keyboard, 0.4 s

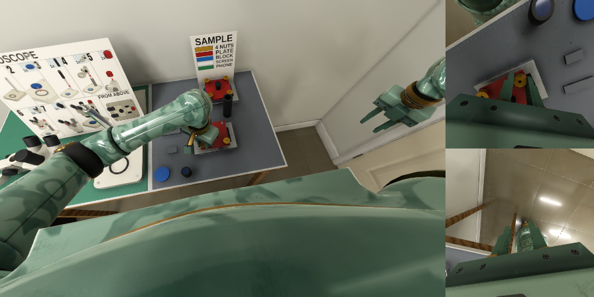R 497 436 280, 0 100 1, 65 1 -76, 37. L -71 513 243, 0 100 -1, -88 0 47, 24. Base. Camera 575, 0 92 40, 100 0 0

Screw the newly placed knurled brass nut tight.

L> e48 x24
